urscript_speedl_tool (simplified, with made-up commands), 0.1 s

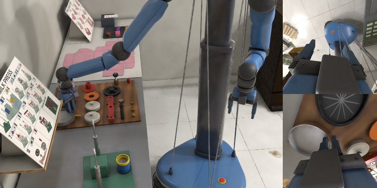R -443 1077 1451, 0 100 0, 58 0 81, 19. L 411 961 1214, 0 100 0, -90 0 43, 94. Base. Camera 1115, -3 57 82, 100 5 0

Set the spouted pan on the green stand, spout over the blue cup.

right: speedl(in_tool([0.000, 0.000, 0.000, 0.00, 0.00, 0.00]), a=5)
right: rq_move(247)
left: speedl(in_tool([0.000, 0.000, 0.000, 0.00, 0.00, 0.00]), a=5)
left: rq_move(0)
set_base([0.000, 0.000, 0.00])
